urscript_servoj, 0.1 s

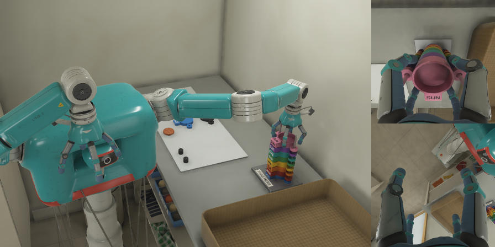R joints 113 40 -52 90 120 -116 -2, 346 -78 1313, 0 0 -100, 0 100 0, 126, tips 0 -73 123, 72 0 123, 0 72 123, -72 0 123. L joints 100 47 113 88 -107 -80 106, 226 710 1053, 0 0 -100, 80 59 0, 84, tips 0 48 123, 47 0 123, 0 -49 123, -49 0 123. Torso joints 491. Base. Camera 1149 -239 1925, -74 40 -54, 47 88 0
servoj([1.9729, 0.6959, -0.9065, 1.5788, 2.0978, -2.0224, -0.0401]) # right
rq_move(0) # right
set_thumb([0.000, -0.073, 0.123]) # right
set_index([0.072, 0.000, 0.123]) # right
set_middle([0.000, 0.072, 0.123]) # right
set_ring([-0.072, 0.000, 0.123]) # right
servoj([1.7422, 0.8144, 1.9661, 1.5318, -1.8658, -1.3890, 1.8429]) # left
rq_move(86) # left
set_thumb([0.000, 0.048, 0.123]) # left
set_index([0.047, 0.000, 0.123]) # left
set_middle([0.000, -0.049, 0.123]) # left
set_ring([-0.049, 0.000, 0.123]) # left
set_torso([0.491])
set_base([0.000, 0.000, 0.0000])

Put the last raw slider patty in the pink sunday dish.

rq_move(82) # left
set_thumb([0.000, 0.050, 0.123]) # left
set_index([0.050, 0.000, 0.123]) # left
set_middle([0.000, -0.050, 0.123]) # left
set_ring([-0.050, 0.000, 0.123]) # left
set_base([0.000, 0.000, -0.0003])
